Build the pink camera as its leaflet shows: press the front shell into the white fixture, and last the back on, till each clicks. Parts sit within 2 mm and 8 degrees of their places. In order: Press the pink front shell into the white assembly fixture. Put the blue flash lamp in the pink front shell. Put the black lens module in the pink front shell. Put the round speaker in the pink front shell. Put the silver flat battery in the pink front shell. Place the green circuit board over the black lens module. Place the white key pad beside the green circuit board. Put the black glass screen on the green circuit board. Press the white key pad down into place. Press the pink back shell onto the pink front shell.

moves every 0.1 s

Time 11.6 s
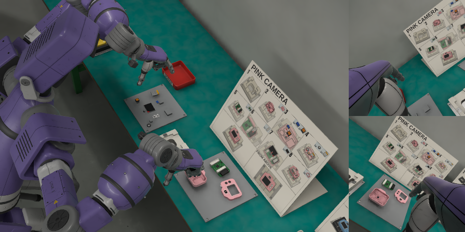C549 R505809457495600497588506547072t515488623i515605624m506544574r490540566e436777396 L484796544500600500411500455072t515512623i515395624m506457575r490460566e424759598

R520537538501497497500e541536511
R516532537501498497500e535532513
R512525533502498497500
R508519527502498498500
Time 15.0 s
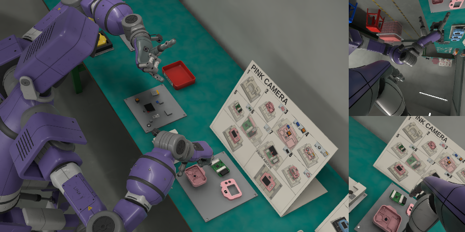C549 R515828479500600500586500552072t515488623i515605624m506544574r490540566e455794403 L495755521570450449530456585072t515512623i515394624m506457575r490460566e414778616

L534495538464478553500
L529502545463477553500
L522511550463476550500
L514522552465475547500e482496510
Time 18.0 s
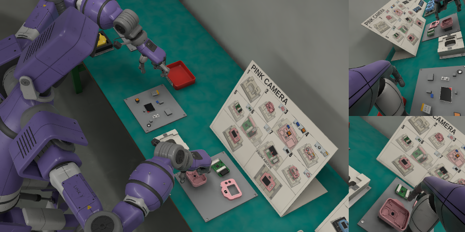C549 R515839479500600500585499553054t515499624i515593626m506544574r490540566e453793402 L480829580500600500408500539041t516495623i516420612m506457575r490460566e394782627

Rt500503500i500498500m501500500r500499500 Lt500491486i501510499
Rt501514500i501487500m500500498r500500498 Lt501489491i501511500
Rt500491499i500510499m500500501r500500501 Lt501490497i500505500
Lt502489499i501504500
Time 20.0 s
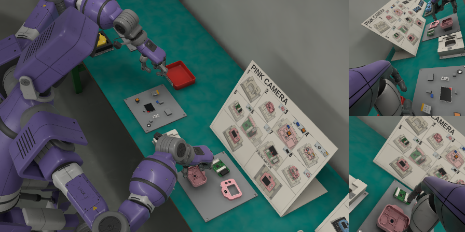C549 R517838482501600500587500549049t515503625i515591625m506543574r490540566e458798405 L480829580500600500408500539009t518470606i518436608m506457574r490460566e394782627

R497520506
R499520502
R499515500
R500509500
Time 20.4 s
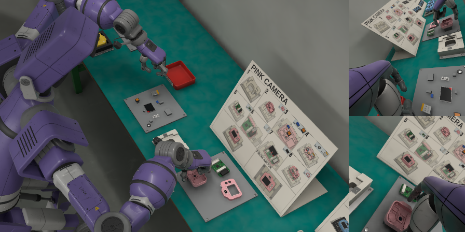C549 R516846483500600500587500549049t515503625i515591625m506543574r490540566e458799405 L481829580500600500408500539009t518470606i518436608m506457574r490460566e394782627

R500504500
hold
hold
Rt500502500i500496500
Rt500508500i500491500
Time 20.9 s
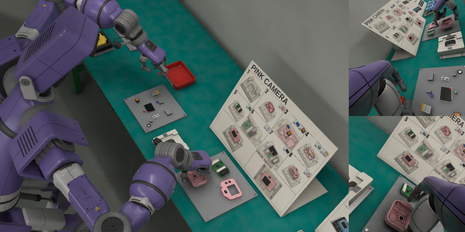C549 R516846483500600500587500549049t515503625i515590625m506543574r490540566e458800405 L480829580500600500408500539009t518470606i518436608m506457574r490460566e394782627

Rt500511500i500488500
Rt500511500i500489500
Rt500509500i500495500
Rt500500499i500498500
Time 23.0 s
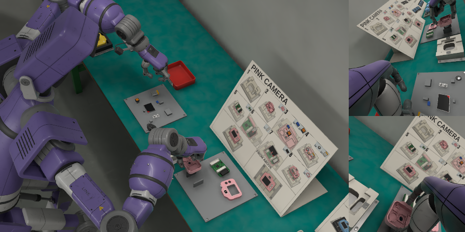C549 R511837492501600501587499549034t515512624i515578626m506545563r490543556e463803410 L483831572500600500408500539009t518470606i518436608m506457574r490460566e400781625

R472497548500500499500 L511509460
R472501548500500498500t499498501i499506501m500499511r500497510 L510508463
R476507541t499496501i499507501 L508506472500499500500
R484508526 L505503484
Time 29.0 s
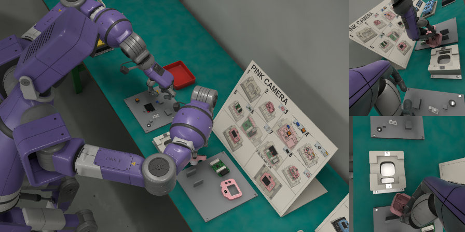C549 R515839498489575435514566574000t515540624i516553626m506544566r490542558e487794447 L487834556500600500407500537009t518470606i518436608m506457574r490460566e412781618

R499487498517500498500
R499488497516500498500m500501497r500501498
R499488497517500497500
R500489498517500497500
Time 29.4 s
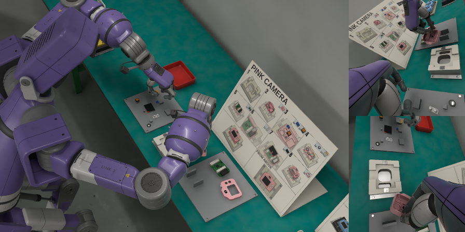C549 R515835498493589455516546588000t515540624i516553626m506545563r490543556e483794436 L487834556500600500407500537009t518470606i518436608m506457574r490460566e412781618

R500489498515500498500
R500493498509500499500
R500498499
hold
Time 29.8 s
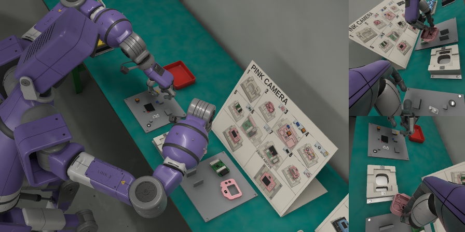C549 R515832497495594465517535592000t515540624i516553626m506545563r490543556e480795430 L487834556500600500407500537009t518470606i518436608m506457574r490460566e412781618

hold
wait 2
R500501500 L500501500
Re499500500 Le501497499
R500501500e498497500 Le501494498
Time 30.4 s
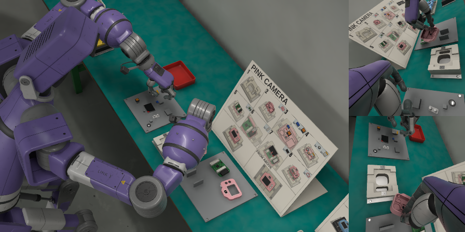C549 R515833497494593465516536592000t515540624i516553626m506545563r490543556e480795430 L487834556500600500407500537009t518470606i518436608m506457574r490460566e412781618

Re497492499 Le501492499
Re497490498 L500502500e500492498
Re497489498 Le500492498
R500500500e497488499 L500500500e501492499
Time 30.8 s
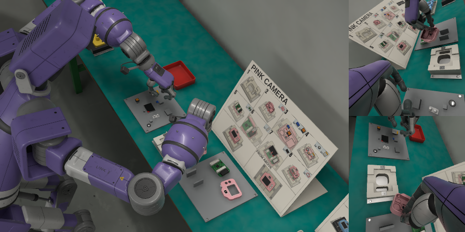C549 R515833497494593465516536592000t515540624i516553626m506545563r490543556e479791430 L487834556500600500407500537009t518470606i518436608m506457574r490460566e412777618

Re498489499 Le500492498
R500500500e498492499 L500499500e500493499
hold
hold
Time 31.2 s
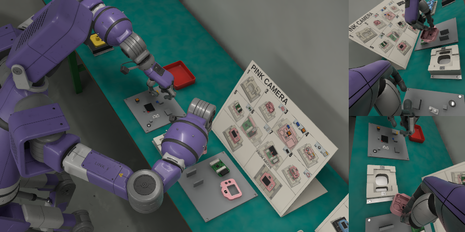C549 R515833497494593465517536592000t515540624i516553626m506545563r490543556e478787430 L487834556500600500407500537009t518470606i518436608m506457574r490460566e412775617

hold
hold
R496497502503505500500 L501499497
R492496504505510500500 L501500494500499500500
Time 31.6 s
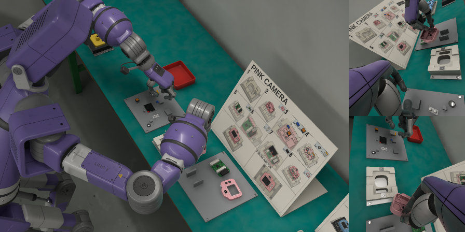C549 R515832498493594466519534592000t515540624i516553626m506545563r490543556e478787429 L487834555500600500407500537009t518470606i518436608m506457574r490460566e412775617

R490498506506512500500 L501500495
R489500506506512499500
R489501506506512499500
R489501506506513499500
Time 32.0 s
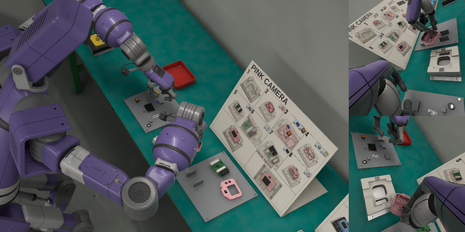C549 R509832501489597477537525589000t515540624i516553626m506545563r490543556e475788424 L488834554500600500407500536009t518470606i518436608m506457574r490460566e413775616

R489501506506513498500
R488501506506513498500
R488501506506512498500
R488502506506512498500
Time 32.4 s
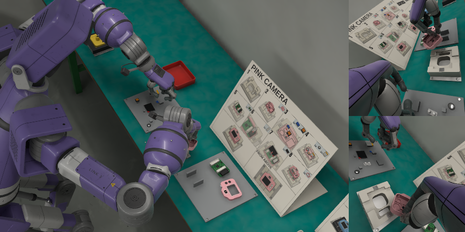C549 R504833504489599488554517582000t515540624i516553626m506545563r490543556e472788420 L488834554500600500407500536009t518470606i518436608m506457574r490460566e413775616

R488502507506513497500
R488502507505513497500
R489502506505512497500
R488502506505512497500
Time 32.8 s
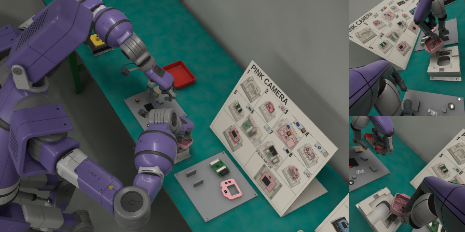C549 R500834507491600496567509573000t515540624i516553626m506545563r490543556e470789418 L488834554500600500407500536009t518470606i518436608m506457574r490460566e413775616

R488503506505513497500
R488503506504513496500
R488503506504513496500t501508497i502490496e502500503
R488504507504513496500e503504503
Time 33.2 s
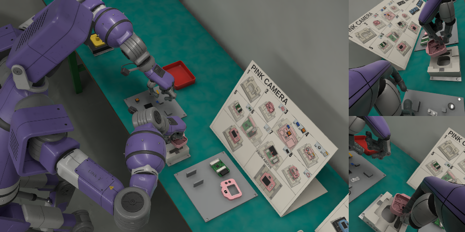C549 R495835510497600504582500557000t515540624i517552625m506545563r490543556e470790418 L488834554500600500407500536009t518470606i518436608m506457574r490460566e413775616

R489505507504513495500e505506507
R489507506504512495500e505509509
R491509505504512496500
R493512504503511496500
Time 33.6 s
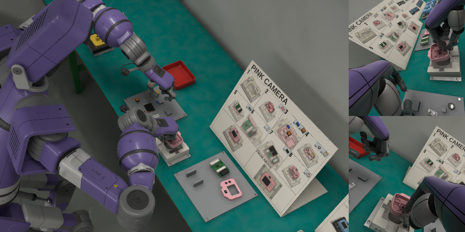C549 R491838513505599510590491542000t515540624i517552625m506545563r490543556e472793421 L488834554500600500407500536009t518470606i518436608m506457574r490460566e413775616

R496516502
R498517501500502499500
R500512500
hold
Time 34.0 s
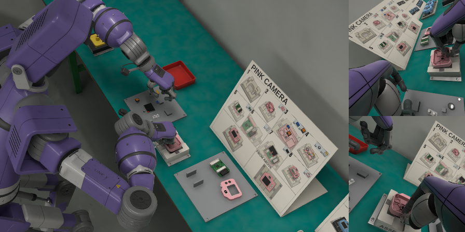C549 R490844513507599510592489538000t515540624i517552625m506545563r490543556e472798423 L488834554500600500407500536009t518470606i518436608m506457574r490460566e413775616

hold
hold
R499499500500504499500
R499499500500507498500
R499500501500505498500
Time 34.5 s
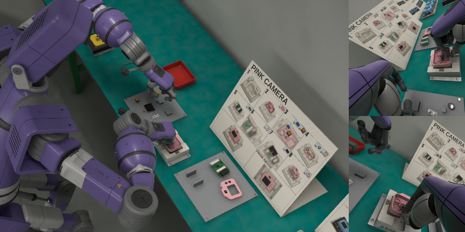C549 R490844513509599510593488535000t515540624i517552625m506545563r490543556e473799424 L488834554500600500407500536009t518470606i518436608m506457574r490460566e413775616

hold
hold
hold
R500502500
R500504500
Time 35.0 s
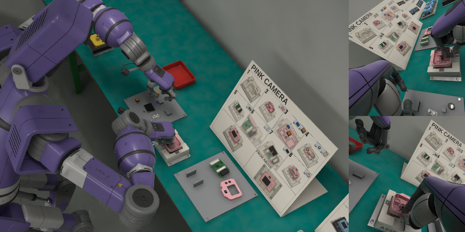C549 R490844513510599510594487532000t515540624i517552625m506545563r490543556e474799425 L488834554500600500407500536009t518470606i518436608m506457574r490460566e413775616

R500505500499501500500t502508498i501491497
R499505500
R499503500500500500500
hold
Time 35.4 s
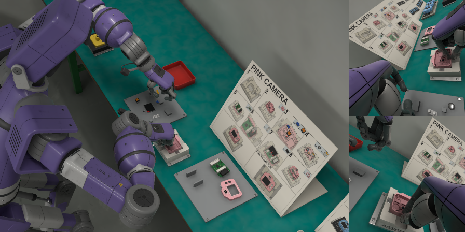C549 R490846513510599509594487532000t515540624i516552626m506545563r490543556e474800426 L488834554500600500407500536009t518470606i518436608m506457574r490460566e413775616

hold
hold
Rt501504499i501495499
R500499500t500499500i500499500
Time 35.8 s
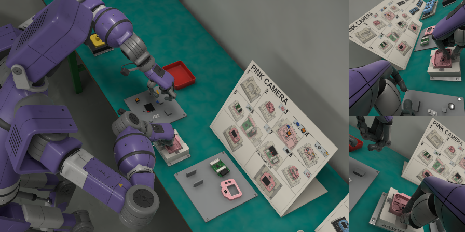C549 R490846513510599509594487532000t515540624i516553626m506545563r490543556e474800425 L488834554500600500407500536009t518470606i518436608m506457574r490460566e413775616

Ri500501500
Rt500498500i500501500
Rt500498500i499503500
R500498500t500498500i499504500
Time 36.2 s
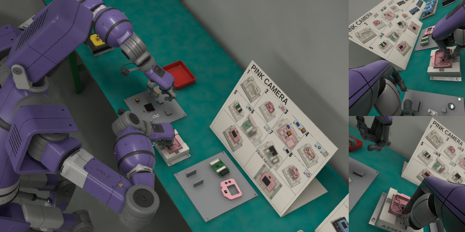C549 R490846513510599509594487532000t514537625i517553626m506545563r490543556e474800426 L488834554500600500407500536009t518470606i518436608m506457574r490460566e413775616

R500491499t500493500i498513499m500499504r500499504
R500484497i498517499m500498507r500498506
R502481494t501495500i499511498m500499509r500498508
R505482492i500503500
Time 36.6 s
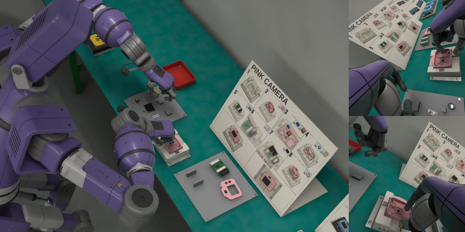C549 R490840512510599509594487532009t514531625i515566625m506543569r490541561e473798424 L488834554500600500407500536009t518470606i518436608m506457574r490460566e413775616

R504489494i500497501m500501504r500500504
Rm500500502
Ri500498500m500500502r500500502
R501500500
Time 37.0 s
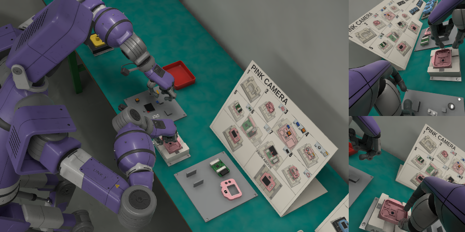C549 R491837510510599509594487532008t515530625i515564626m507543573r490541565e473796422 L488834554500600500407500536009t518470606i518436608m506457574r490460566e413775616

R501500500499500501500t500498500i500501500
R503502503498497502500t500493500i500507500
R506505508497493503500t500488500i500512500
R508506511496492504500t500484500i500516500
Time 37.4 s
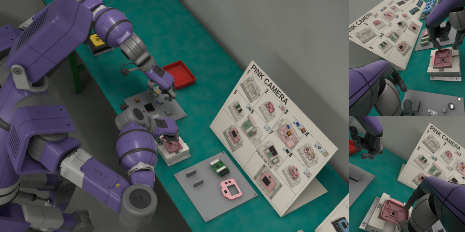C549 R493838512507599507593491536017t515524625i515570626m507543574r490540566e473796423 L488834554500600500407500536009t518470606i518436608m506457574r490460566e413775616

R509506511496492504500t500482500i500518500e507496511
R509505510496492504500t500483500i500516500e506498510
R508505509496493503500i500511499e506499510
R505503506497496502500
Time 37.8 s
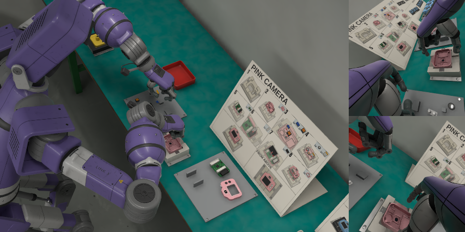C549 R496840516502600502589498546045t515506625i515588626m507543574r490540566e476795428 L488834554500600500407500536009t518470606i518436608m506457574r490460566e413775616

R502501502
hold
hold
R500506500
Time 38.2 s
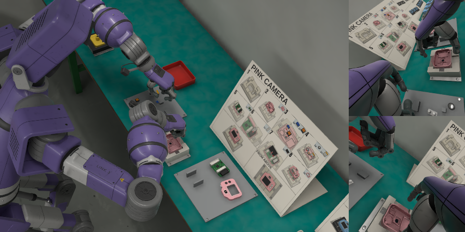C549 R496841516500600500588500548050t515502625i515592625m507543574r490540566e477795428 L488834554500600500407500536009t518470606i518436608m506457574r490460566e413775616

R500512500
R500513500
R500510500
hold
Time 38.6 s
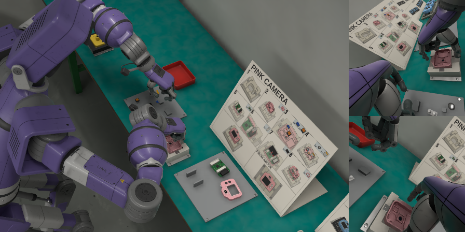C549 R496846516500600500588500548050t515502625i515592625m507543574r490540566e476797428 L488834554500600500407500536009t518470606i518436608m506457574r490460566e413775616

hold
R500500500
Rt500504499i500493500
Rt500509499i500487500
Rt500511500i500486501
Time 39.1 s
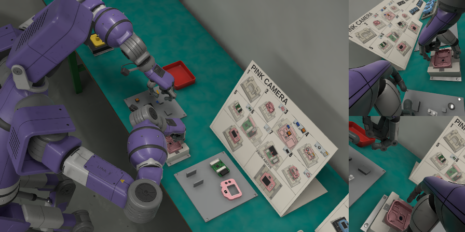C549 R496846517501600500588500548046t515505624i515588625m507543574r490540566e476797428 L488834554500600500407500536009t518470606i518436608m506457574r490460566e413775616

Rt500511500i500494500
Rt500504500i500501500
Rt500502500i500496499
Rt500505500i501490499m500500497r500500497
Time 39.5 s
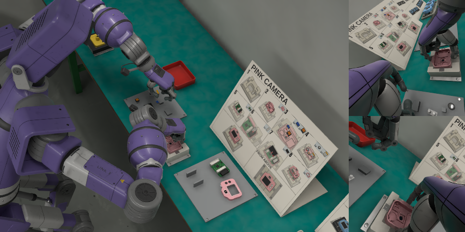C549 R496846516501600500588500548036t515512624i515582625m507543574r490540566e476797428 L488834554500600500407500536009t518470606i518436608m506457574r490460566e413775616

Rt500508500i501487499
Ri501489499m500500497r500500497
Rt501511499i501489499m500500497r500500497
Rm500500497r500500497
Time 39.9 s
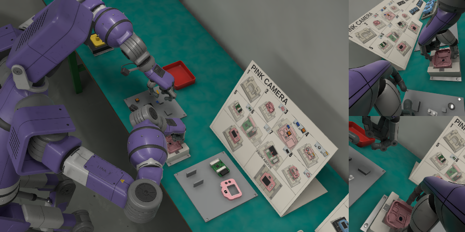C549 R497846517500600500588500548035t515512625i515579625m507543570r490541562e476797428 L488834554500600500407500536009t518470606i518436608m506457574r490460566e413775616

Rm500500497r500500497
Rm500500497r500500497
hold
Rm500500497r500501497
Rt500505500i500494500m500500499r500500499
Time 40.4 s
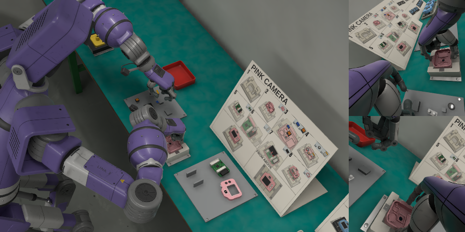C549 R497846516500600500588500548034t515512624i515579625m507543566r490541558e476797428 L488834554500600500407500536009t518470606i518436608m506457574r490460566e413775616

Rt500499500i500499500m500500501r500500501
Ri500501500m500500502
Rt500498500i500501500
Rt500498500i500502500r500500501
Rt500497500i500503500
Rt500497500i500505500m500500503r500499503
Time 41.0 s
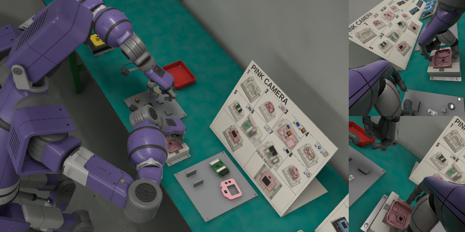C549 R496846516500600500588500548039t515509625i515583625m507543567r490541559e476797428 L488834554500600500407500536009t518470606i518436608m506457574r490460566e413775616

Rm500500505r500499504
Rm500500505r500500505
Rm500500504
R501496501r500500503
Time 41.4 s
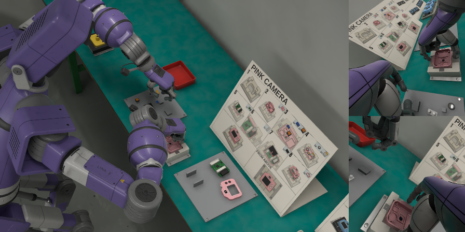C549 R496846516500600500588500548043t515507625i515587625m507543573r490540564e476797428 L488834554500600500407500536009t518470606i518436608m506457574r490460566e413775616

R503488502
R510487506r500500501
R518495511
R519505511
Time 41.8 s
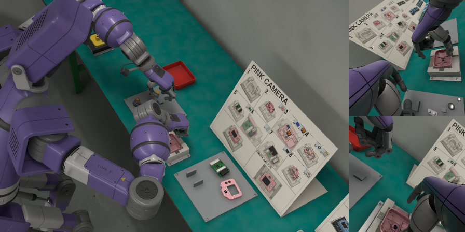C549 R501842519500600500588500548043t515507625i515587625m507543574r490540566e478796431 L488834554500600500407500536009t518470606i518436608m506457574r490460566e413775616

R513512507
R505515503501500500500
R501513501
R500511500
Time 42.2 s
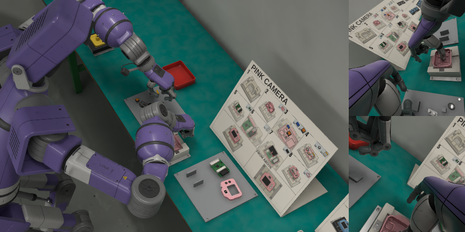C549 R504847521500600501588499548044t515506624i515587625m507543574r490540566e478799433 L488834554500600500407500536009t518470606i518436608m506457574r490460566e413775616

R500515499
R500516499t501502500
hold
R498508497t502504501
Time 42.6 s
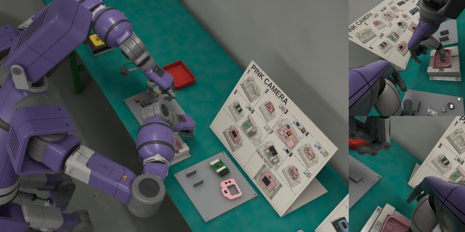C549 R504847522499600501588501548046t513504624i515587625m507543574r490540566e479799433 L487834554500600500407500536009t518470606i518436608m506457574r490460566e413775616

R498494497e500493498
R492486494t502503501e498491493
R481485488t501501500e494492486
R477497486t500499500
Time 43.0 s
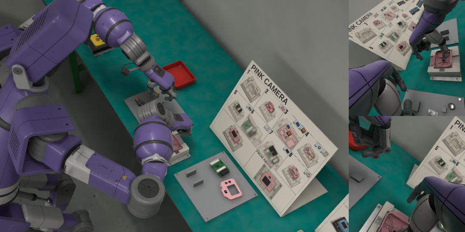C549 R502844520499600500588500548042t516508625i515587625m507543574r490540566e478796430 L488834554500600500407500536009t518470606i518436608m506457574r490460566e413775616

R485509491
R494513497
hold
R500502500
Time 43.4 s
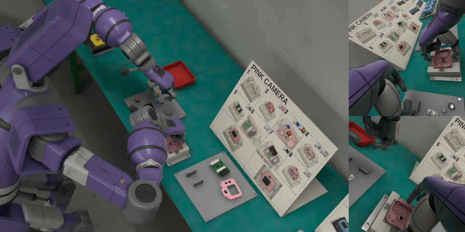C549 R496847516500600501588499548042t515507625i515587625m507543574r490540566e476798428 L488834554500600500407500536009t518470606i518436608m506457574r490460566e413775616

hold
hold
Rt500504500i500494500
Rt500510500i500489500
Rt500510500
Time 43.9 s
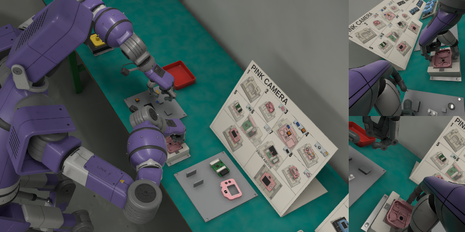C549 R496847516500600501588499548035t515512625i515581626m507543574r490540566e476798428 L488834554500600500407500536009t518470606i518436608m506457574r490460566e413775616

Rt500503500i501496500
Rt500511499i501488499m500500498r500500497
Rt501520497i502479497m500500497
Rt501521496i502478496m500500497r500500497
Rt501524496i502475495m500500497r500500497
R500499500m500500497r500500497
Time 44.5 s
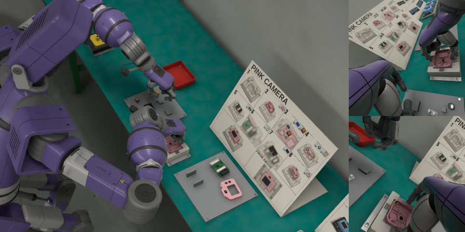C549 R496847516500600501588499548033t515513624i515580626m507543571r490540563e476798428 L488834554500600500407500536009t518470606i518436608m506457574r490460566e413775616

R500498500m500500497r500500497
R500497499t502524496m500500497r500500497
hold
Rm500500497r500501497
